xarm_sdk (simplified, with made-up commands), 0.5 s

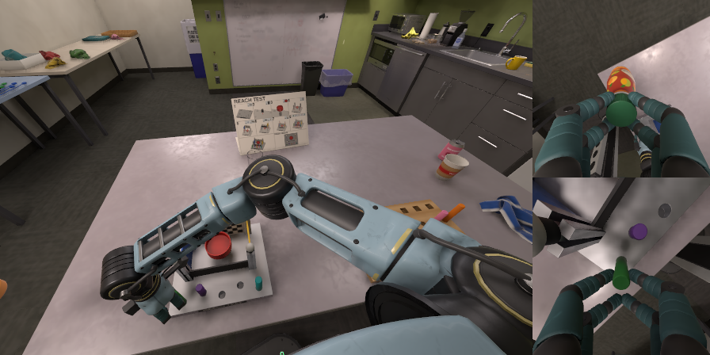R 348 142 845, 0 0 -100, -91 -42 0, 14, tips 19 -15 130, 19 16 130, -19 7 128, -19 -5 127. L 491 471 1146, 0 0 -100, 74 -67 0, 16, tips 19 16 130, 19 -16 130, -19 -12 129, -19 12 130. Base. Camera 128 -31 1426, 64 -31 -70, -43 -90 0
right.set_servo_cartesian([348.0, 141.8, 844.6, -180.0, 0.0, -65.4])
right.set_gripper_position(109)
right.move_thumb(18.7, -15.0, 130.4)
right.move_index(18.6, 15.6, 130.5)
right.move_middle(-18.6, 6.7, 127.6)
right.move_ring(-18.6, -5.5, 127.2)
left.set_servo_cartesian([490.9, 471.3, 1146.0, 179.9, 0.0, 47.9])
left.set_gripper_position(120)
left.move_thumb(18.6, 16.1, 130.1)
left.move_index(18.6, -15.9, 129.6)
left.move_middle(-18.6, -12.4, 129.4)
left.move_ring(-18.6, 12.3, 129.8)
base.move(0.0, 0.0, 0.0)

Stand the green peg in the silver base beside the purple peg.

right.set_servo_cartesian([347.6, 140.9, 833.7, -179.9, 0.1, -65.4])
right.set_gripper_position(0)
right.move_thumb(18.7, -5.5, 127.1)
right.move_index(18.6, 0.8, 124.5)
right.move_middle(-18.6, 1.8, 124.7)
right.move_ring(-18.6, 0.4, 124.5)
left.set_servo_cartesian([490.5, 471.1, 1147.8, 180.0, 0.1, 47.9])
left.set_gripper_position(3)
left.move_thumb(17.4, -8.8, 117.2)
left.move_index(25.6, 20.1, 105.1)
left.move_middle(-10.6, 15.5, 112.5)
left.move_ring(-10.6, -16.7, 111.9)
base.move(-0.1, 0.2, 0.0)
